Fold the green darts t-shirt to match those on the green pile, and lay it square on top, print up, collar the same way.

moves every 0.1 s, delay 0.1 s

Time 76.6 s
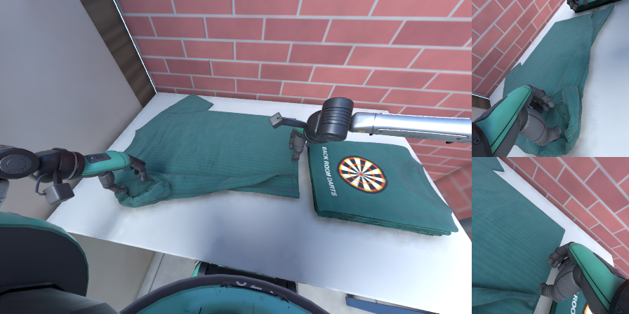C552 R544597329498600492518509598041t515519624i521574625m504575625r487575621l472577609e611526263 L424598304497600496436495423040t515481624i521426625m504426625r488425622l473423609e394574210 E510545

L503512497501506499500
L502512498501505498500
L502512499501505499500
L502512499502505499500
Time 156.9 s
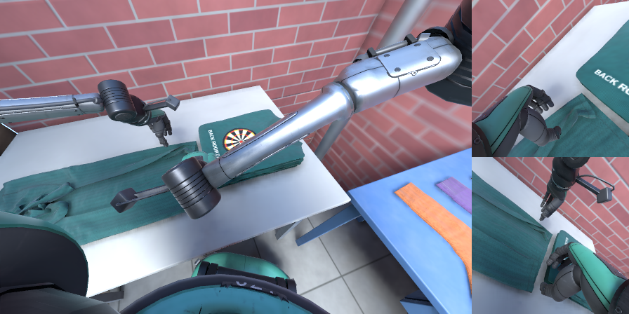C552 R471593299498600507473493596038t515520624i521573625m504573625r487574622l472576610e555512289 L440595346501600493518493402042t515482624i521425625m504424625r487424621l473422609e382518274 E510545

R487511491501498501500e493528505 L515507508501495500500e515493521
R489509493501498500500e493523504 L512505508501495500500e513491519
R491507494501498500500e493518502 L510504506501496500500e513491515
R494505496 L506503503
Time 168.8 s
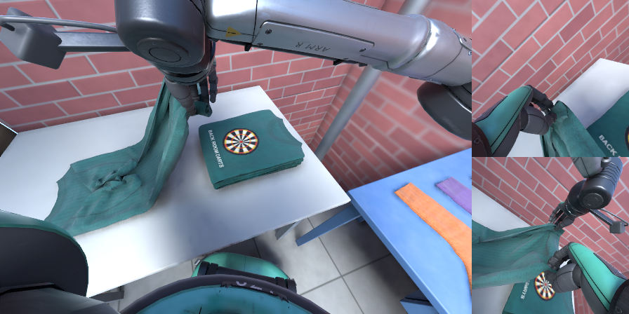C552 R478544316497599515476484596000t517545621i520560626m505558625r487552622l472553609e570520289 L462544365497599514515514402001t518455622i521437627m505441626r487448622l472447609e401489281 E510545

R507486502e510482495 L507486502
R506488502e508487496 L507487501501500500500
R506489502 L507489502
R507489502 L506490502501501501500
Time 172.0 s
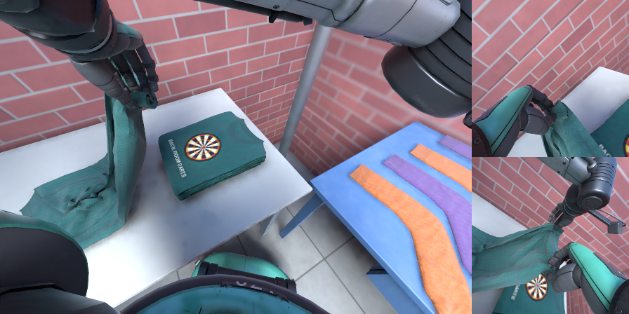C552 R452536308494599516459483590000t517545621i520560626m505558625r487552622l472553609e549510289 L427536353495599516532517407001t517455622i521437627m505441626r487448622l472447609e379509262 E510545

R481500491500497501500 L476500488500496501500 B504493481
R484500492500497500500 L479499489 B503494484
R486500493500497500500 L482500490499497500500 B503494486
R489499494 L485499492 B502495489
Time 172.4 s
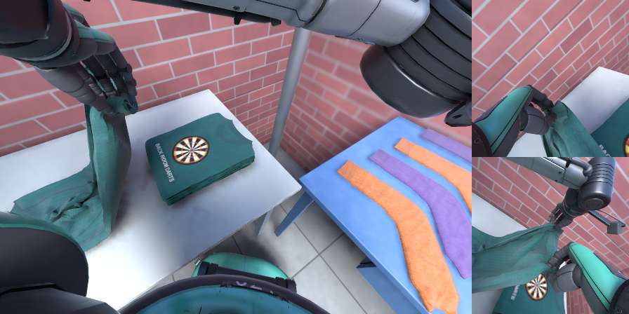C552 R445536305493599515455483588000t517545621i520560626m505558625r487552622l472553609e544510288 L418536349493599516536517408001t517455622i521437627m505441626r487448622l472447609e375520258 E510545

R493499496 L491499495 B502497492
R496499498500499500500 L495499497500499500500
hold
hold
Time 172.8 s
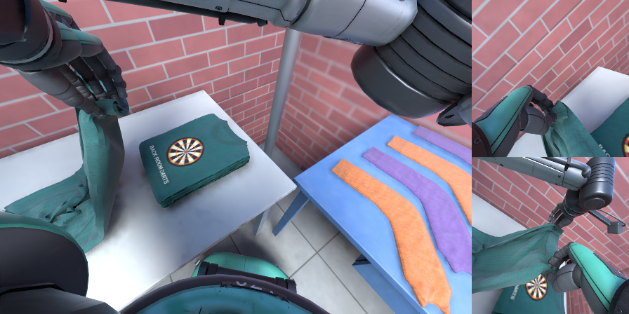C552 R443536304493599515454483587000t517545621i520560626m505558625r487552622l472553609e542509288 L415536347493599515538517409001t517455622i521437627m505441626r487448622l472447609e375523258 E510545

hold
hold
hold
hold
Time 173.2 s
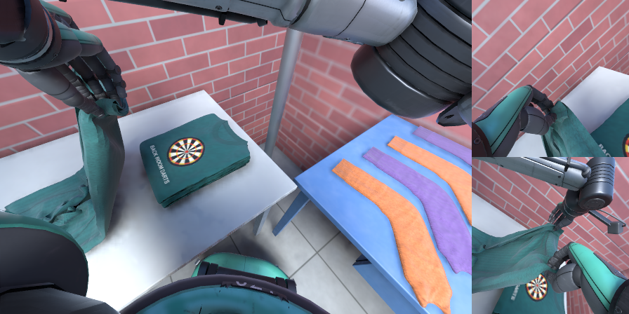C552 R443536304492599515454483587000t517545621i520560626m505558625r487552622l472553609e542509288 L415536347493599515538517409001t517455622i521437627m505441626r487448622l472447609e375523258 E510545

L500500500
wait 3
R503499501 L503499502
R506499502e507494500 L506499503
R509499504e513491499 L508498505
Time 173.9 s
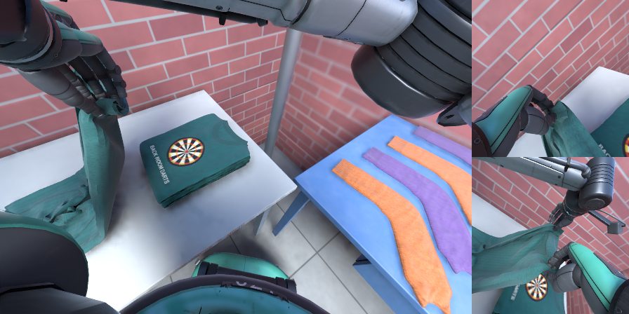C552 R443536304492599515454483587000t517545621i520560626m505558625r487552622l472553609e543509288 L416536348494599515538517409001t517455622i521437627m505441626r487448622l472447609e375521258 E510545

R511499504e513491499 L509498505500501500500
R511499504e514492499 L510499506
R511498504499499500500e513490498 L510499506
R512498505e513491498 L510498507
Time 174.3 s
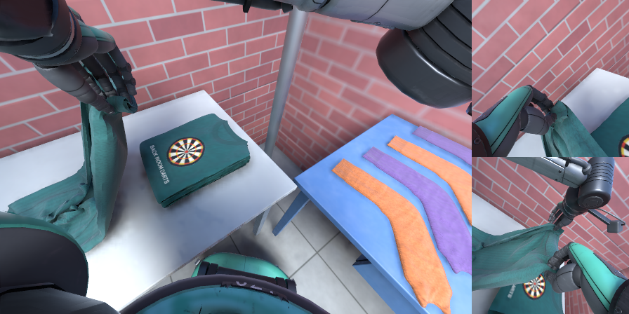C552 R448536306492599515454483587000t517545621i520560626m505558625r487552622l472553609e548505287 L420536351494599515537516409001t517455622i521437627m505441626r487448622l472447609e376515260 E510545

R513500505e516492498 L511499507500501500500
R514501506e516491497 L513500508
R514500507e517489496 L513500508500501499500
R515501507e517493497 L514501508
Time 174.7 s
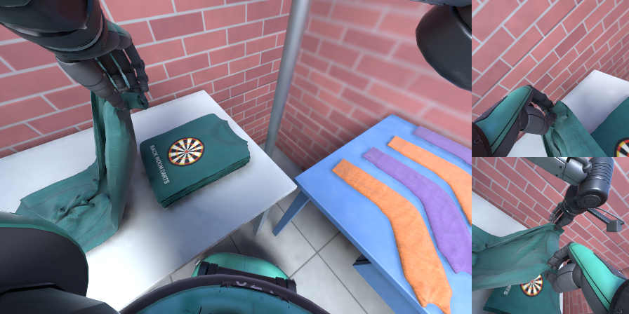C552 R452536308492599514453484587000t517545621i520560626m505558625r487552622l472553609e555501286 L424535353494599515536516408001t517455622i521437627m505441626r487448622l472447609e379509262 E510545

R516502507500499500500 L515501509
R518505507 L516504510500501500500
R519505509499499499500 L517505511500502500500
R519507510 L518507511
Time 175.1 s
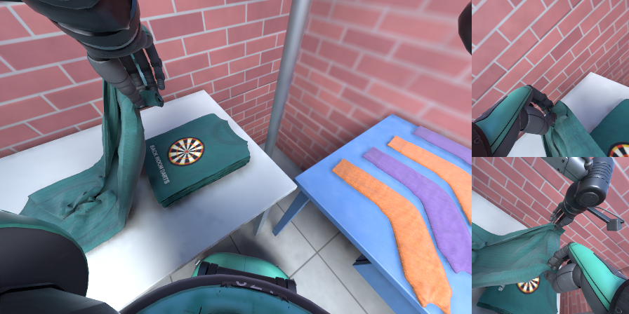C552 R459537311492599514452484586000t517545621i520560626m505558625r487552622l472553609e562502286 L430537357495599515535516408001t517455622i521437627m505441626r487448622l472447609e383502266 E510545

R519509510 L518508511500501500500
R520511509500499500500 L519511512500502500500
R520513510 L519513512
R521515511499499500500 L520515512501502500500
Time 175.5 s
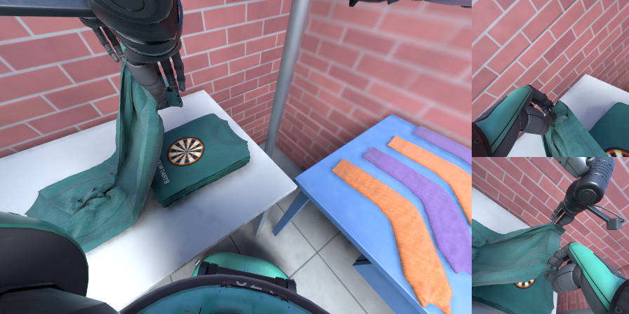C552 R467541315493599513451485586000t517545621i520560626m505558625r487552622l472553609e570506286 L438541362495599514533515407001t517455622i521437627m505441626r487448622l472447609e388497271 E510545

R520517511499499499500 L520516512
R520518510499499499500e519519500 L519518512500502500500
R520519510 L518519512
R519521510499499500500 L518520511500501500500
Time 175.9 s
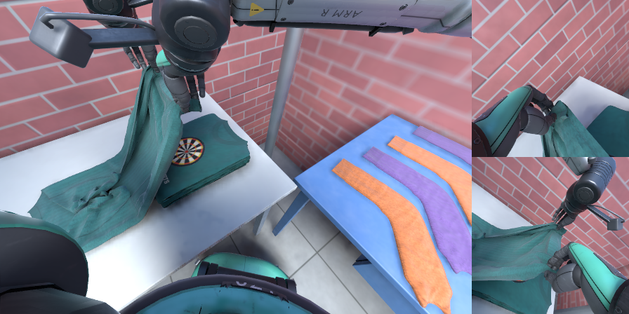C552 R475548320493599512450486585000t517545621i520560626m505558625r487552622l472553609e577512285 L445548366495599514531515406001t518455622i521437627m505441626r487448622l472447609e394494278 E510545

R518522510 L518521511500501499500
R517523509499499499500 L516522510
R516523509499499499500 L515523510499501499500
R514524508499498499500 L514523509
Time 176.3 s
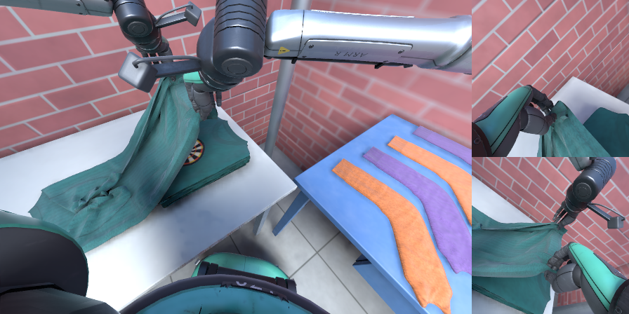C552 R482557323493599511449487585000t517545621i520560626m505558625r487552622l472553609e584517284 L452557371496599514530515406001t518455622i521437627m505441626r487448622l472447609e400494284 E510545

R513524507499499499500 L513524508
R513524507499499499500 L512524508499500500500
R511523506 L511523507
R511523506499499499500 L510522506499501500500
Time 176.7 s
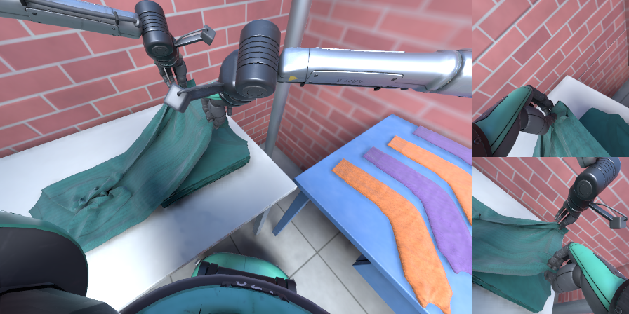C552 R487567326494599509447489584000t517545621i520560626m505558625r487552622l472553609e588523283 L458567374496599512529513405001t518455622i521437627m505441626r487448622l472447609e407495290 E510545

R509523505 L509522505
R508522504499500499500 L507522505499500499500
R507521504 L507521505
R507520504499500500500 L506519505499500499500
